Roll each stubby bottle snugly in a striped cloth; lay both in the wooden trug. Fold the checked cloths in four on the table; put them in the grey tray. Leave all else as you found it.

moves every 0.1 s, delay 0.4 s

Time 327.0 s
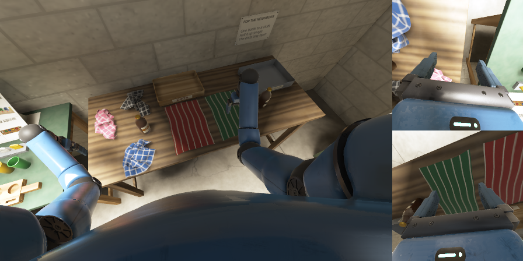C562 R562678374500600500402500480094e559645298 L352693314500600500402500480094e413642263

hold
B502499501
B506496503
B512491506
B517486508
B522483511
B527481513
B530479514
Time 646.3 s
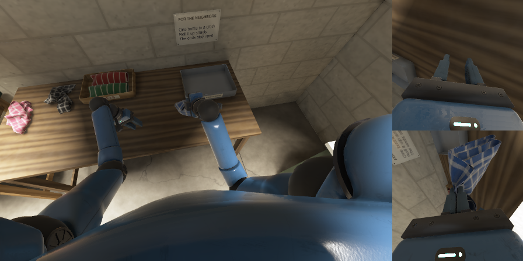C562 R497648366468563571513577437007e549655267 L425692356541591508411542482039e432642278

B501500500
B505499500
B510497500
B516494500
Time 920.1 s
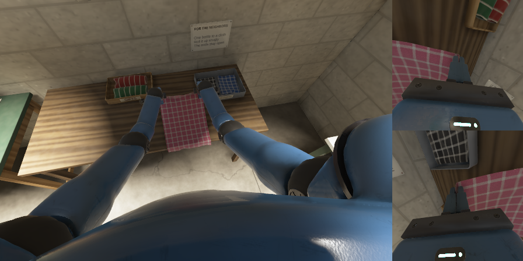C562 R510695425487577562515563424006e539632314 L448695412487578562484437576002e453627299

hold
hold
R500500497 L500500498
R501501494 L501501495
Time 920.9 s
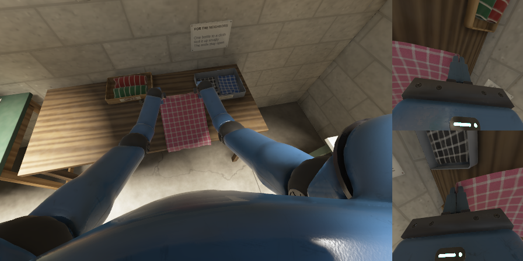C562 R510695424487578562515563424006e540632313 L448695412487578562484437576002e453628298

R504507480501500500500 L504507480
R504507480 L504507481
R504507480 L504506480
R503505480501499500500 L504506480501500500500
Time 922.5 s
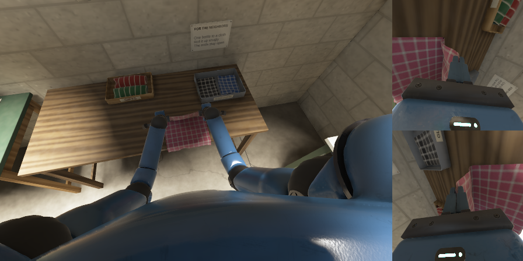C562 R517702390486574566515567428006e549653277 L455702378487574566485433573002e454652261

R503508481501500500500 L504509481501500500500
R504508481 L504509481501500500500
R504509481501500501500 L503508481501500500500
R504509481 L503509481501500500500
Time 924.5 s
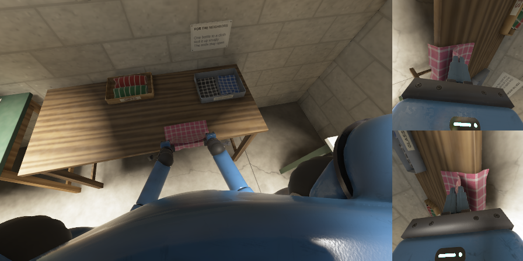C562 R524723358486570570514571431006e560656246 L462723345486570570486429569002e451657230

R501502498501500500500 L501503498501500501500
R501505496 L502505495
R502508494501500501500 L502507493501500500500
R503509494 L502509492501500500500
R503510493501500500500 L503510491501500500500
R502510493502500500500 L503510491502500500500
R502510493 L503510492
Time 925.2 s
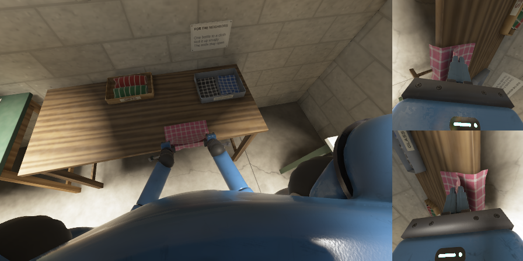C562 R524724357486570570514571431006e560656245 L462724344485570570486428568002e451657230

R502510494501500500500 L502511492
R502510495501500500500 L501510493501500500500
R501510495 L501510494
R501508495501500500500 L502509495501500501500
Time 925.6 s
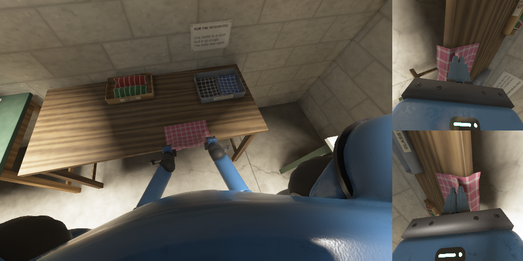C562 R525728354485568572514573433006e561656244 L463728340485568572486427567002e450656228

R501507496 L502508496
R500506497 L501506497
R500505498 L500504498
R500503499 L500503498
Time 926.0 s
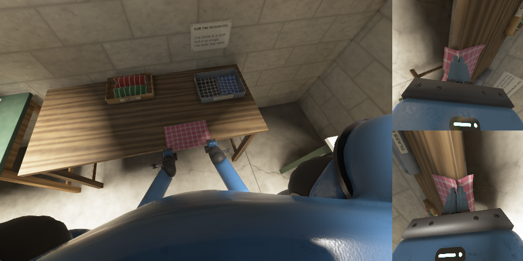C562 R526733351485567572514574434006e561656243 L464733337485567573486426566002e450656227

hold
hold
L500500500501500500500
hold
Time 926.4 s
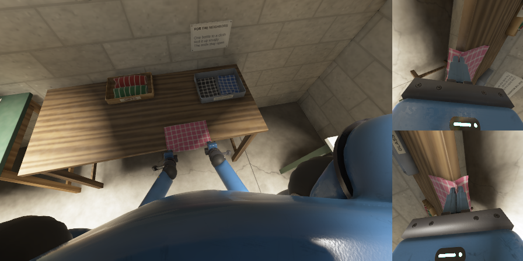C562 R526736350485567573514574435006e561656243 L464736336485567573487426565002e450656228

hold
R500500500501500500500 L500499500500500500510
L500499500500500500505
R500500499500500500507 L500500500500500500510
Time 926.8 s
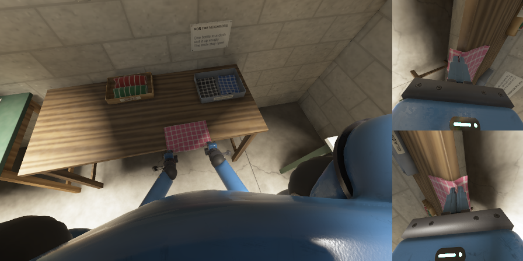C562 R526736350485567573514574435006e561656244 L465737335485566573487425565002e450656228

hold
hold
hold
hold
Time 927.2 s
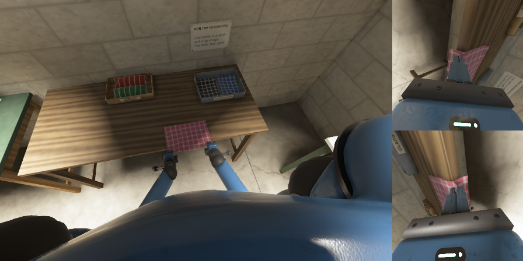C562 R526736350485566573514575435006e561656244 L465736335485566573487425565006e450656228

hold
hold
hold
hold
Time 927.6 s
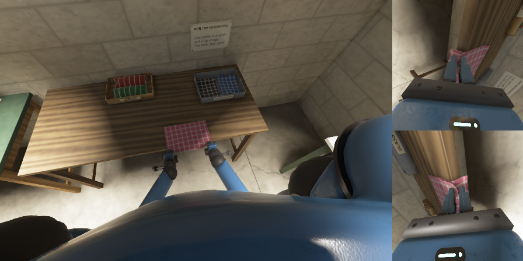C562 R526736350485566573514575435013e561656243 L465737335485566573487425565012e450656228

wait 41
R500500500500500500509 L500500500500500500509
hold
hold
hold
hold
hold
R501499499500500500506 L500499499500500500505
R501499496 L501499496
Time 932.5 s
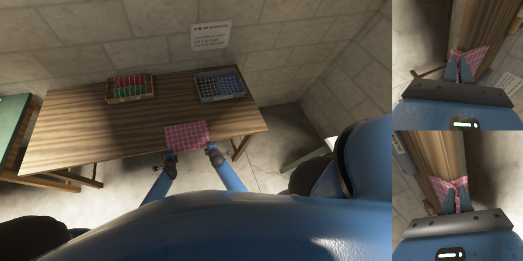C562 R526736350485566573514575435021e561656243 L465737335485566573487425565019e450656228

R501499493 L501499493
R502499489 L502499490
R503499485 L503499487
R504499482 L503498485
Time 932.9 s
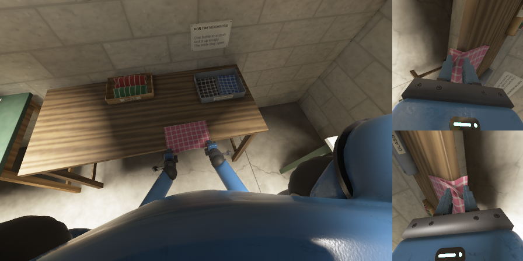C562 R527736349485566573514575435028e561656243 L465736335485566573487425565026e450656228

R503497483500500500503 L503497485500500500503
R501494486 L502493488
R499489489500500501505 L501488491
R498484492 L501480495
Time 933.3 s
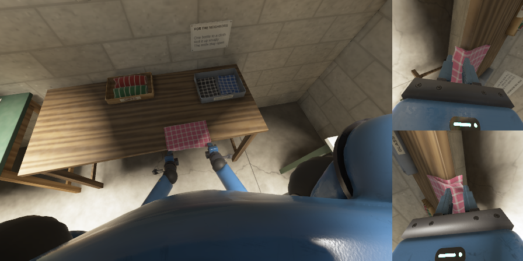C562 R528736344485567573514575435028e563655239 L466736330485566573487425565026e448656224

R496482494500500500504 L501476497499499499505
R493482498502500500500 L501476503498497497500
R491484500503500500503 L501479509497494495500
R489486502504500501500 L502481514495491492500
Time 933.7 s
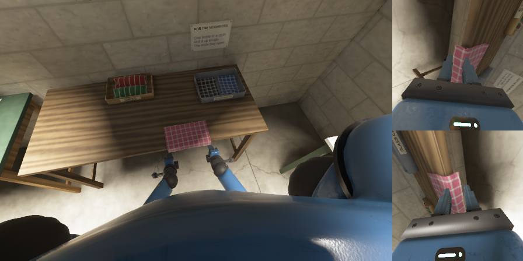C562 R528732338485567573513575435033e567654233 L466732325485566573487425565028e445655219

R489489503505500501503 L502483517494488491503
R488490504505500501500 L502485519493487490500
R488490504505500501503 L502485519493488489500
R488489504506500502500 L502484518494488489500
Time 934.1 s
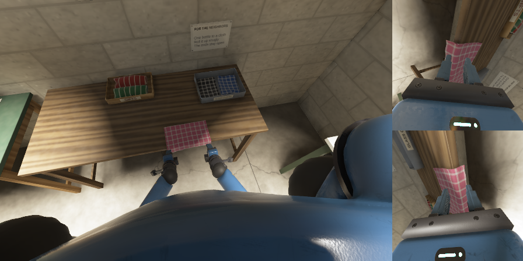C562 R525725337485564575513577437040e570653231 L467722327484570570478429567031e444655217

R488489503506500502503 L502484518494487490503
R488489503505500501500 L502484519493487490500
R488489503505500501503 L502484519493487490500
R488490503506500501500 L503484518493487490500
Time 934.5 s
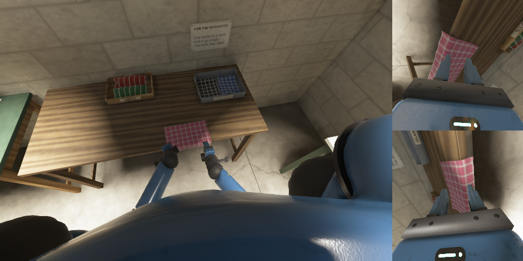C562 R519720338484558580511582443046e572653233 L468715335484579559454441567034e449656225

R488490503506500501503 L503484518493488490503
R488489503505500501500 L504484519493488490500
R489490502504500501500 L505485519494487491500
R490492501 L507487520494485492500
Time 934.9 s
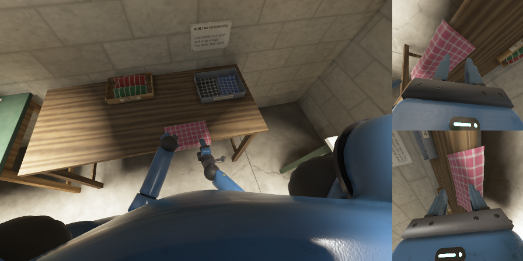C562 R514715340483550585510586451052e573653235 L469708344487587547433457561037e453656238

R491494499501500500504 L509488521493485494503
R491494498 L511489522493485495500
R491494498 L512490522493484495500
R491494499 L512489522493484496500
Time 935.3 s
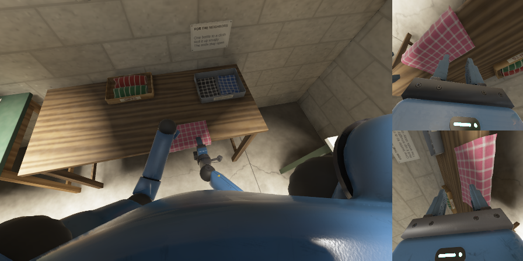C562 R509711341482544588508590457055e573654238 L471701352492593536417473549040e456654252

R492495499500500500504 L512489522494485496503
R491495498 L513489522494485496500
R491494498 L513489521493484495500
R492494498 L513489522493484495500
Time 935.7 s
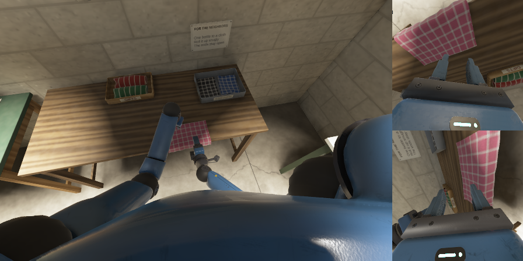C562 R505708340482543588508590457059e573654240 L476696362492597524406485529043e460648269

R492495498500499500504 L512489522494485496503
R492495498 L512489522494485496500
R492495498 L512490520494486496500
R493496499 L509492515496489497500
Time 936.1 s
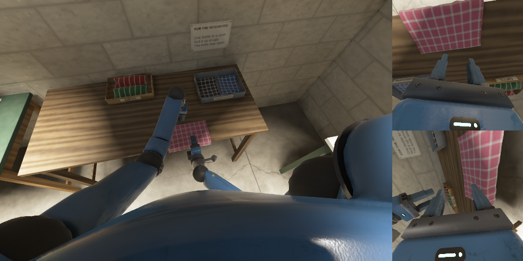C562 R501706340483543588509590457063e572655242 L481692372494599512400493506046e465638285

R496497500 L506495509498493497500
L503498504499497498500
R499499499
hold
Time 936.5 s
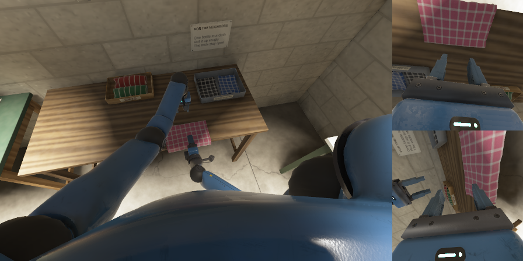C562 R497704339482543588509590457067e572655243 L487687381498600502401499485049e468622301

hold
hold
R500504500e500503500 L500503500e500503500
R500509500e500509500 L500509500e500508500
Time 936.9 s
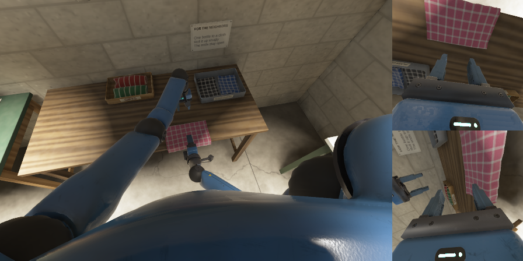C562 R497703339482543588509590458067e571655244 L488686383501600500402500480049e469616306

R500514500e500516500 L500515500e500515500
R500520500e500520500 L500519500e500519500
R500524500e499521501 L500524500e501519501
R500525500e499520501 L500525500e501518501
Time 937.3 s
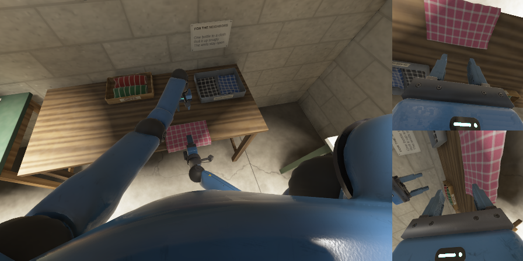C562 R497704339482543588509590457067e571654244 L488687383501600500402501480049e469616306

R500522499e500520500 L500522500e500518501
R500519499e500520500 L500519500e500519500
R501518499e501520500 L500517500e500520500
R501519500e500520500 L500518499e500520500
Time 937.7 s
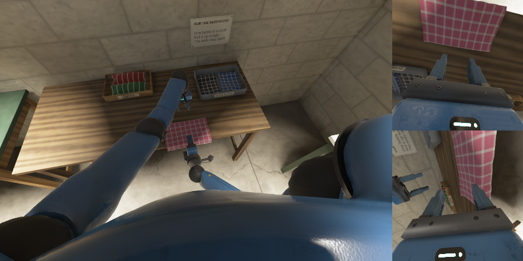C562 R497705339482543588509590458067e571654244 L488688383500600500402500480049e469615306

R500518500e500519500 L500518499e500520500
R500518500e500519500 L500519500e500519500
R500519500e500520500 L500519500e500519501
R500519500e500520500 L500518500e500519500
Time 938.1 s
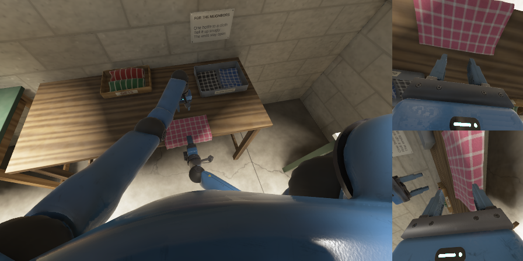C562 R497705339482543588509590458067e571654244 L488688383501600500402501480049e469614306

R500519500e500520500 L500519500e500519500
R500518500e500520500 L500519500e500519500
R500519500e500520500 L500519500e500520500
R500519499e500520500 L500518500e500520500
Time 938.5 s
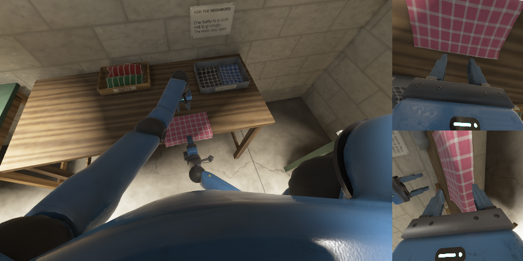C562 R497705339482543588509590458067e571654244 L488688383500600500402500480049e469614306

R500515499e501520500 L500515499e500521499
R500509500e501516499 L500509499e500518499
hold
L500500500
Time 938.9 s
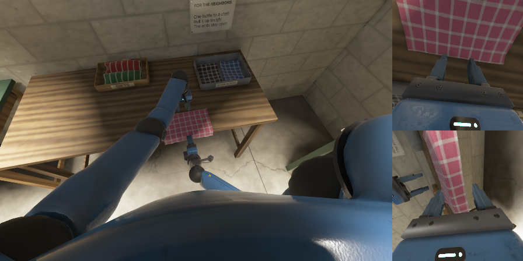C562 R497705339482543588509590457067e571654244 L488688383500600500402501480049e469614306

hold
hold
hold
R499500505
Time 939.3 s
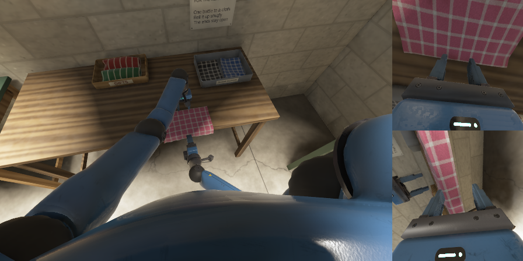C562 R497703339482543588509590457067e571655244 L488686383500600500402500480049e469616306

R497500511500500500503
R496500517
R495499521500501500504
R495499523
R495499521500500500495
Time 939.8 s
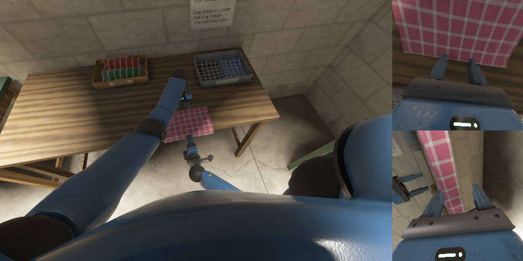C562 R497703340482543588509590458067e571655244 L488686383500600500402501480049e469616306

R497498513
R499496506500500500492
R500494499
R501493495500500500492
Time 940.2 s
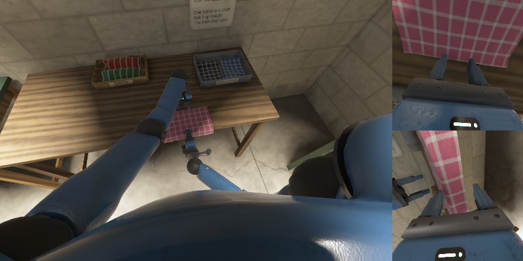C562 R495703349482543588509590458071e564656248 L488686383501600500402501480049e469616306

R501493494
R501493494500500500492
R501493493
R501492494500500500492
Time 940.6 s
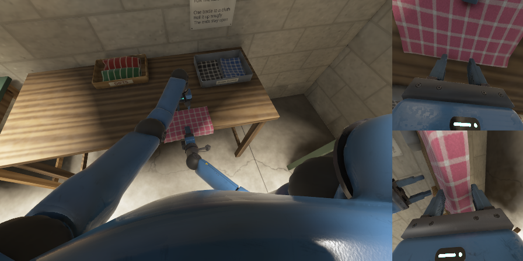C562 R494702352482543588509590457063e562656249 L488686383501600500402501480049e469616306

R502492494
R501493494500500500492
R500495496
R500497498500500500492
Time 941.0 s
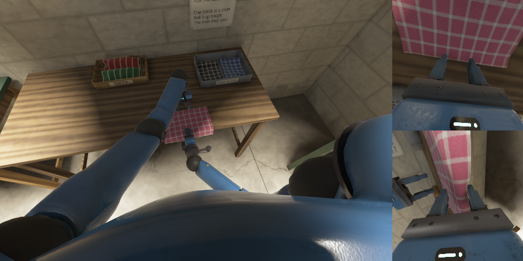C562 R494698349482544588509590457047e565656247 L488686383501600500402501480049e469616306

R501500498
R501502498500500500492
R501503498
R500503498500500500494
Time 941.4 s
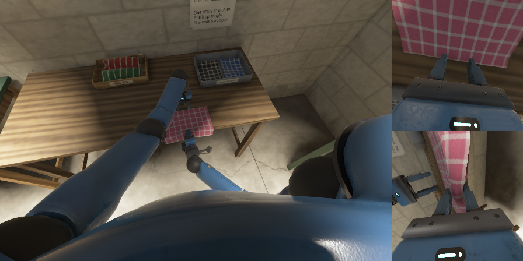C562 R495695347482544588509590457031e567656246 L488686383501600500402501480049e469616306

R500502498
R500502499500500500497
hold
hold
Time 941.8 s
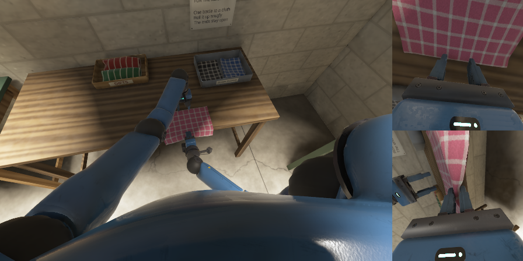C562 R495696346482544588509590457015e567656246 L488686383501600500402501480049e469616306

hold
R500499500500500500497
hold
hold
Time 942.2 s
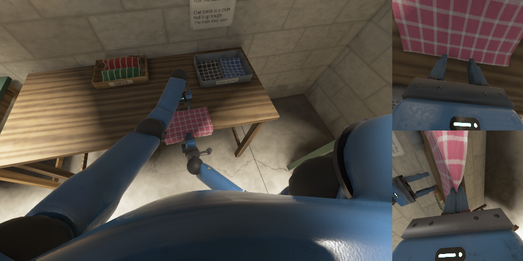C562 R495697346482544588509590457006e567656246 L488686383501600500402501480049e469616306

hold
hold
hold
hold
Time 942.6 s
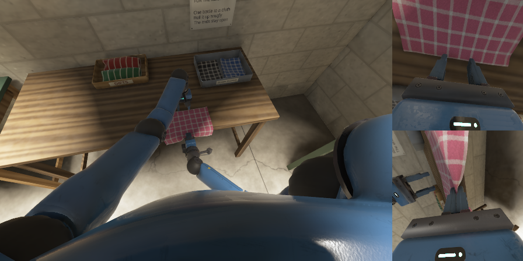C562 R495697346482544588509590457005e567656246 L488686383501600500402501480049e469616306

hold
R500499500500500500509
R500499500500500500510
R500498500500500500507
R500497501500500500515
R500497501
R500497501500500500510
R500498500
R500500498500500500503
R501502496
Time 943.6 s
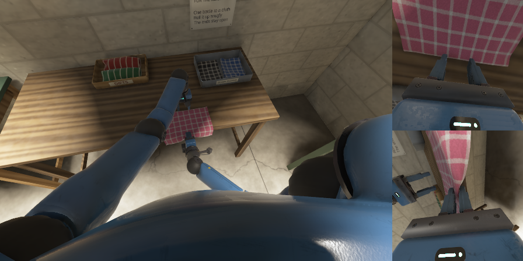C562 R495696346482544588509590457015e567656246 L488686383501600500402501480049e469616306

R501503495
R501503496
R500502497
hold
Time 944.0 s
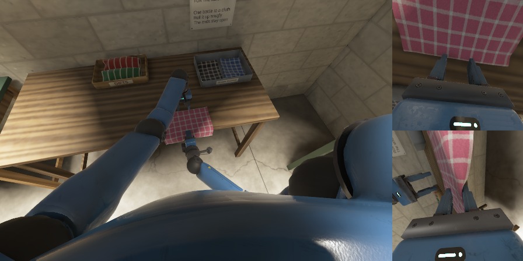C562 R495695346482544588509590457027e567656245 L488686383501600500402501480049e469616306

R500500499
hold
hold
hold
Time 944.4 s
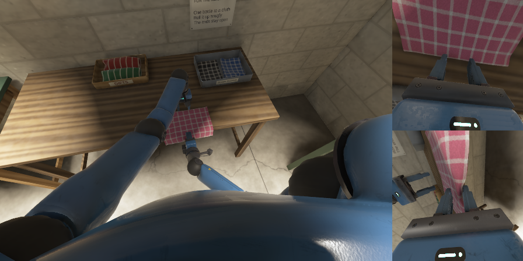C562 R495697344482544588509590457027e568655245 L488686383500600500402501480049e469616306

R500500498500500500506
R500502497500500500520
R500505498
R500507500500500500535
R499509505
R499510509500500500528
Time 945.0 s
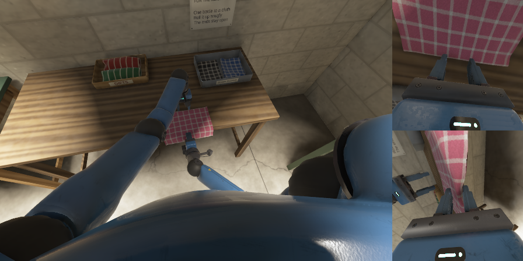C562 R495697343482544588509590457027e569655245 L488686383501600500402501480049e469616306

R498509512
R497508515
R497505517
R497502516
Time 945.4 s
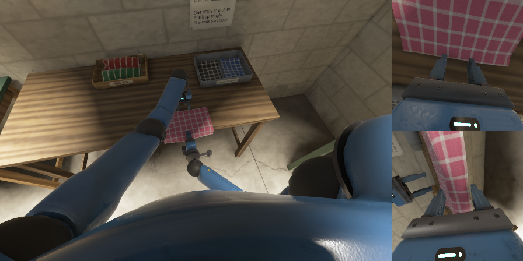C562 R495701345482544588509590457068e568656246 L488686383500600500402501480049e469616306

R497500512
R498500507500500500503
R500500503
R500500501
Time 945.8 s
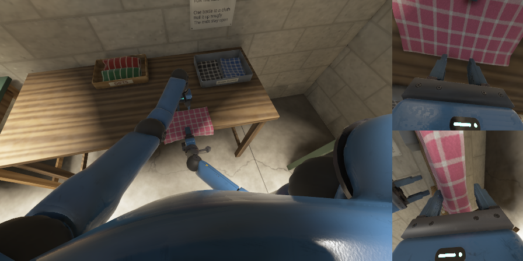C562 R494704352482544588509590457075e563656249 L488686383501600500402501480049e469616306

hold
hold
hold
hold
